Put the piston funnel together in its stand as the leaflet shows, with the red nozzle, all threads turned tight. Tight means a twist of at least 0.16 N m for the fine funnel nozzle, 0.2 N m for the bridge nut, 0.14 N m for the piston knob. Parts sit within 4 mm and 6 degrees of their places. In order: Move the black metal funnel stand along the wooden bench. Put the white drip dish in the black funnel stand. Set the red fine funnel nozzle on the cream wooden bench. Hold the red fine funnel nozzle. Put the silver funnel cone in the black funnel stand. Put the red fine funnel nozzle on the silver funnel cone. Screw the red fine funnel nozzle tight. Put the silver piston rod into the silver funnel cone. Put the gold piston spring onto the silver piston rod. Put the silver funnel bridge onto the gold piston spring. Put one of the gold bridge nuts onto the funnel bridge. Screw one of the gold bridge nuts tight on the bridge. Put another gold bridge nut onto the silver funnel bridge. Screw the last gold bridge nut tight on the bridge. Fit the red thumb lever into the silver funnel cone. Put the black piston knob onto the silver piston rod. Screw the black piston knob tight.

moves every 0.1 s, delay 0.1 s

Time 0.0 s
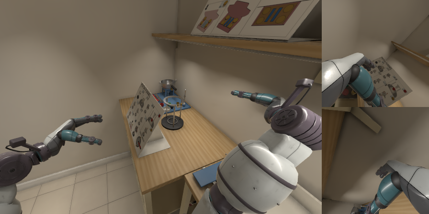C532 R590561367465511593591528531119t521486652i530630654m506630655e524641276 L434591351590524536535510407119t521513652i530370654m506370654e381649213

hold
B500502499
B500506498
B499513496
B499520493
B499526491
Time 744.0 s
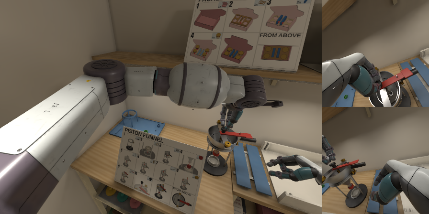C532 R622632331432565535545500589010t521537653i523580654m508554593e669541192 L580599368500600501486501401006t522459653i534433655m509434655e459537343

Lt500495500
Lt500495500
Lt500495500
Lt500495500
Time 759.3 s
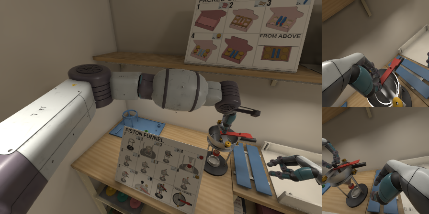C532 R622632331432565535545500589010t521537653i523580654m508554593e670541193 L579604369503600503442504418014t527461653i535423656m508430652e447541345

hold
L502528500
hold
L502528500498502502500
L502528500499505502500
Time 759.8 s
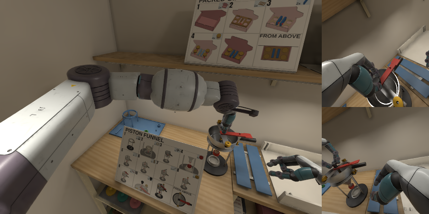C532 R622632331432565535545500589010t521537653i523580654m508554593e670541193 L579604369503600503441504420014t527461653i535423656m508430652e446541345

L502529500499509502500
L502529500499514502500e496510500
L502529501499517502500
L502528501499518502500
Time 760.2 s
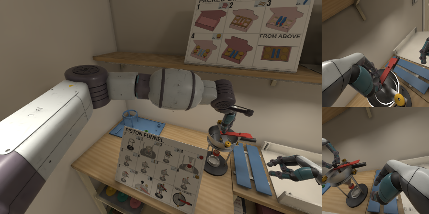C532 R622632331432565535545500589010t521537653i523580654m508554593e670541194 L579605369503600502430504428014t528461653i535423656m508430652e445541345

L502528501499518502500
L502528500499518502500
L502528500499518502500
L502528500499518502500e498515501
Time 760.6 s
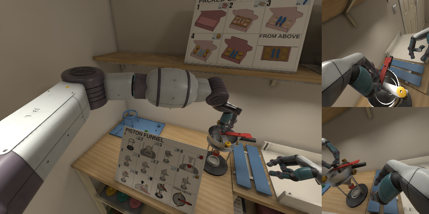C532 R622632331432565535545500589010t521537653i523580654m508554593e670541193 L579605369503600502415503447014t528461653i535423656m508431652e442542345

L502528501499516501500e499515501
L502528501499512501500
L501528501499508502500
hold
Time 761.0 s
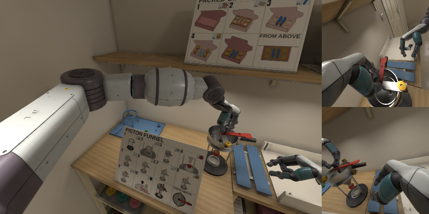C532 R622632331432565535545500589010t521537653i523580654m508554593e670541193 L580605369503600501407504463014t528461653i535423656m508431652e441544345

hold
hold
L501526500
L501523500
L501518500
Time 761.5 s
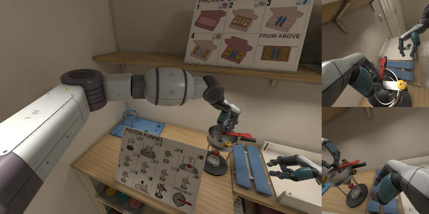C532 R622632331432565535545500589010t521537653i523580654m508554593e670541193 L579605369503600501406503465014t528461653i535423656m508431652e441544345

L501514500
L501509500
L501506500
L501504500
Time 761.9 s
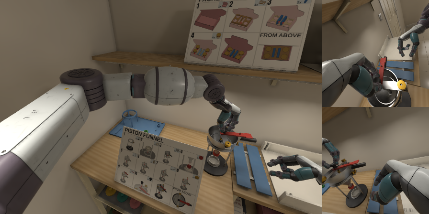C532 R622632331432565535545500589010t521537653i523580654m508554593e669541192 L579604368502600500406502465014t527461653i535423656m508430652e440544344

L501503500500501500500
L501503500
Lt501463485i495523491m499513493
hold
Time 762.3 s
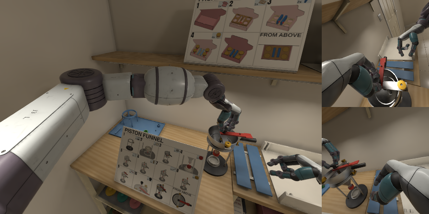C532 R622631331432565535545500589010t521537653i523580654m508554593e669541192 L579604368502600501406502466014t525461653i535424656m508429653e440544344

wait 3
L501505500
L501506500t503464485
hold
hold
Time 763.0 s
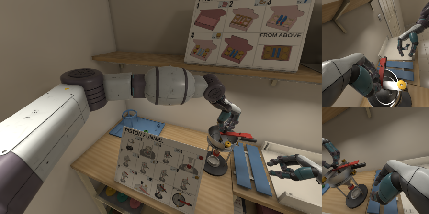C532 R622632331432565535545500589010t521537653i523580654m508554593e669541192 L579604368502600501406502466014t525461653i535423656m507430653e440544344

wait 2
Lt502477492i497514495m500508496
Lt500496499i499502499m500501499
Lt500501500i500499500m500499500
hold
Lt500500499i500499500m500499500
Lt500500499
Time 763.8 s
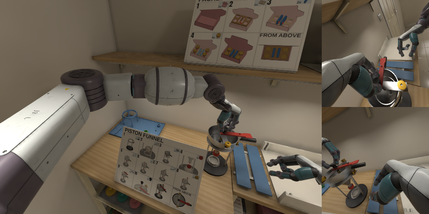C532 R622632331432565535545500589010t521537653i523580654m508554593e669541192 L579604368502600501406502466018t525464653i535422656m507429652e440544344

Lt500503500i500496500m500495501
Lt498506501i499491499m501488502
Lt497510501i499489499m502482502
L500502500t497511500i499490499m502485501
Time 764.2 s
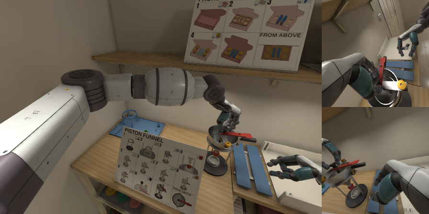C532 R622632331432565535545500589010t521537653i523580654m508554593e669541192 L579605368502600501406502466030t524468653i534416655m507420654e440544344

Lt498510500i500492500m501488501
Lt499508500i500494500m500493500
Lt499504500
hold
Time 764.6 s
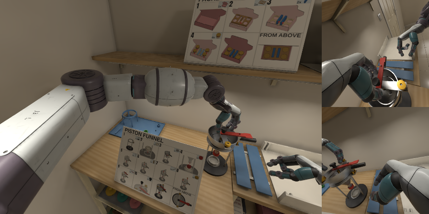C532 R622632331432565535545500589010t521537653i523580654m508554593e669541192 L579605368502600501406502466054t522480653i534405655m509405655e440545344

hold
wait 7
L500499500
L500496500
L500492500e501492500
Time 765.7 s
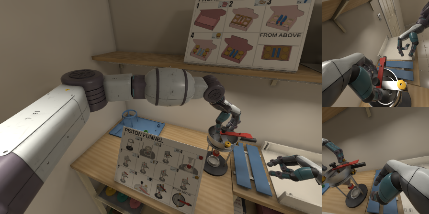C532 R622632331432565535545500589010t521537653i523580654m508554593e669541192 L579605368502600501406502466055t522480653i534404655m509405654e440545344

L500486500
L497481498500499500500
L491479492500495500500
L483480485500491500500
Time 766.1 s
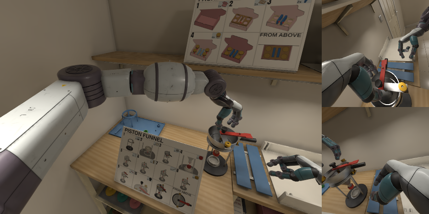C532 R622632331432565535545500589010t521537653i523580654m508554593e669541192 L578599368502600501406502465055t522480653i534404655m509405654e439541343

L475483478500487500500
L470487473500485501500e473478494
L468488471500484501500e474478493
L469488471499484501500e476480492
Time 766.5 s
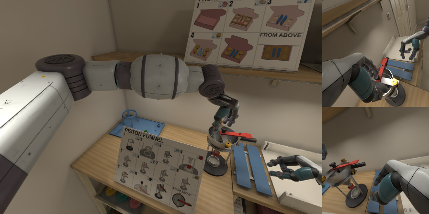C532 R622632331432565535545500589010t521537653i523580654m508554593e669541192 L568592359502600502415502448055t522480653i534404655m509405654e430533342

L470489472499484501500e478484493
L473490476499486501500e483484493
L480493482500490501500
L488494489500494501500
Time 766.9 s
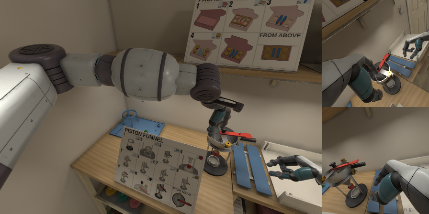C532 R622633331432565535545500589010t521537653i523580654m508554593e669541192 L556588348502600501428502431055t522480653i534404655m509405654e421526339

L495498495
L499501499499499501500
hold
hold
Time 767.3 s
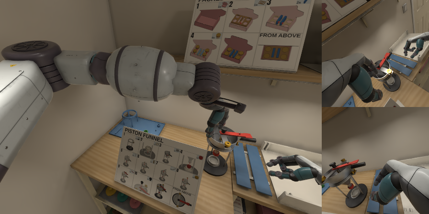C532 R622633331432565535545500589010t521537653i523580654m508554593e669541192 L554587346502600501431502428055t522480653i534404655m509405654e419524338

hold
hold
L500498500
L500497500
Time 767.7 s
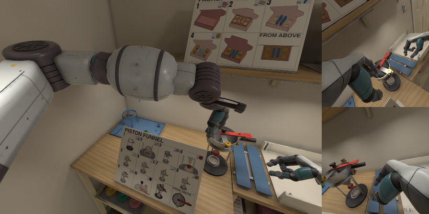C532 R622632331432565535545500589010t521537653i523580654m508554593e669541192 L554587346501600501430502428055t522480653i534404655m509405654e419524338

L500497500
hold
hold
hold
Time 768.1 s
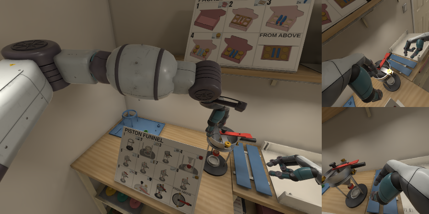C532 R622633331432565535545500589010t521537653i523580654m508554593e669541192 L554586346501600501430502428055t522480653i534404655m509405654e419524338

hold
hold
hold
hold
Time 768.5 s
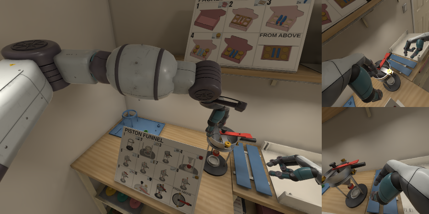C532 R622633331432565535545500589010t521537653i523580654m508554593e669541192 L554586346501600501430502428055t522480653i534404655m509405654e419524338

hold
hold
hold
hold
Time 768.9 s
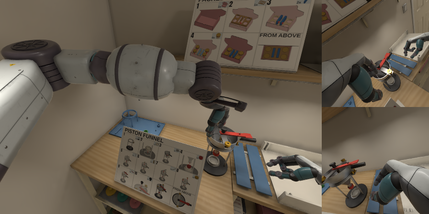C532 R622633331432565535545500589010t521537653i523580654m508554593e669541192 L554586346501600501430502428055t522480653i534404655m509405654e419524338

done
